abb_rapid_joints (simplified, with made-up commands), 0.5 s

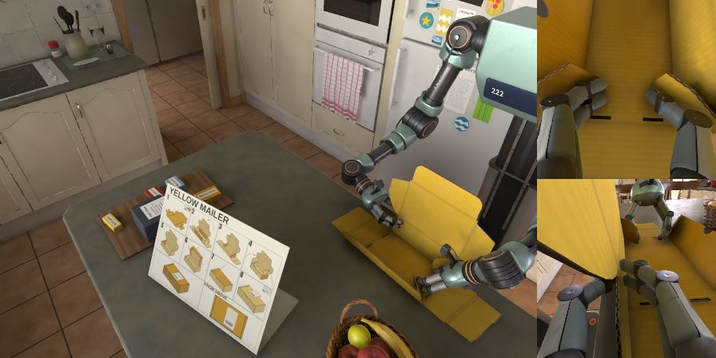R joints 4 11 71 87 -88 -14, 428 -95 53, 3 97 -25, 100 -3 1, 0, tips 0 -15 144, 12 -2 144, -12 1 144. L joints 15 -1 78 37 -92 2, 500 87 27, 1 -62 -79, -100 0 -1, 51, tips 0 35 145, 12 -33 146, -12 -34 146. Torso joints 878. Base. Camera 1219 407 942, -41 -66 -63, -83 56 -4
T_ROB_R: MoveAbsJ [4.3,10.7,71.3,86.7,-88.2,-14.3], v10, fine, tool0;
T_ROB_R: g_MoveTo 0.0;
T_ROB_R: Set_thumb [0.0,-14.7,143.9];
T_ROB_R: Set_index [11.5,-1.6,143.9];
T_ROB_R: Set_middle [-11.5,0.8,143.9];
T_ROB_L: MoveAbsJ [15.1,-0.8,77.7,37.4,-91.6,1.8], v10, fine, tool0;
T_ROB_L: g_MoveTo 51.2;
T_ROB_L: Set_thumb [0.0,34.6,144.7];
T_ROB_L: Set_index [11.5,-33.3,146.4];
T_ROB_L: Set_middle [-11.5,-34.1,146.1];
Set_torso [878.3];
Set_base [0.0,0.0,0.0];

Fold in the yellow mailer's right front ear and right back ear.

T_ROB_R: MoveAbsJ [4.6,10.6,70.0,85.9,-87.8,-15.1], v20, fine, tool0;
T_ROB_R: Set_thumb [0.0,5.6,133.9];
T_ROB_R: Set_index [11.5,-13.2,137.8];
T_ROB_R: Set_middle [-11.5,-10.5,137.9];
T_ROB_L: MoveAbsJ [15.2,-0.8,80.7,37.5,-94.2,3.8], v30, fine, tool0;
T_ROB_L: g_MoveTo 25.6;
T_ROB_L: Set_thumb [0.0,18.6,141.7];
T_ROB_L: Set_index [11.5,-20.4,144.4];
T_ROB_L: Set_middle [-11.5,-19.1,144.1];
Set_base [0.2,0.0,0.0];
